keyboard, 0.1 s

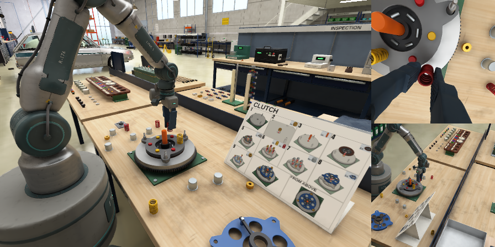R -83 385 816, -1 100 1, -51 -1 86, 24. Base. Camera 494, 0 42 91, 100 1 0

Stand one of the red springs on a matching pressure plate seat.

> d2 f2 s7 x24
